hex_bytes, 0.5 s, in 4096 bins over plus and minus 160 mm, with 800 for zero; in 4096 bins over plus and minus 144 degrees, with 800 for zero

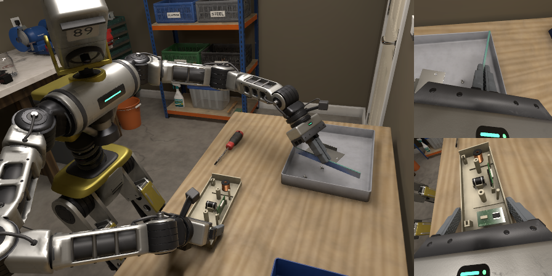R -75 603 574, 29 64 71, 92 0 -38, 99. L 287 541 733, 46 73 -50, -74 -1 -68, 3. Base. Camera 622, -5 51 86, 100 10 0

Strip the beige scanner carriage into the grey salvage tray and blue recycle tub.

80080080080080080030A6677D19E58068017FBFEF800800800
